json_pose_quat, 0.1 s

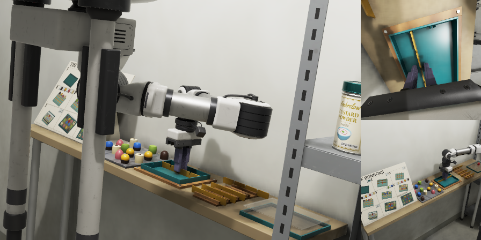R 613 65 26, 0 0 -100, -100 1 0, 18. Camera -502 -987 440, 71 69 -17, 71 -70 12
{"arm": {"position": [0.613, 0.065, 0.026], "rotation": [0.002, 0.705, -0.709, 0.000], "gripper": 0.018}}

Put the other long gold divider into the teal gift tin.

{"arm": {"position": [0.613, 0.064, 0.035]}}
